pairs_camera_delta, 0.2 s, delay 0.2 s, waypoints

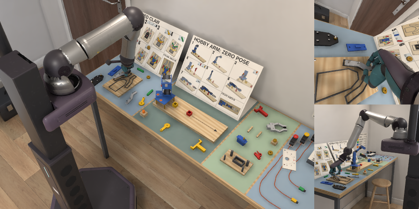R -182 -178 1876, 3 70 72, -19 -70 69, 3, tips 18 33 107, 19 58 108, 6 45 63, -10 43 56, -22 42 51. Base. Camera 1248, -3 -70 -72

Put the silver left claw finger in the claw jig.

position x=-1 y=+0 z=+9 grip=-3 thumb thumb_x=+1 thumb_y=+2 thumb_z=-1 index index_x=+1 index_y=-5 index_z=-3 middle middle_x=+0 middle_y=+0 middle_z=+0 ring ring_x=+0 ring_y=+0 ring_z=+0 little little_x=+1 little_y=+0 little_z=+0 | base forward=+0 left=+1 turn_left=+0.0
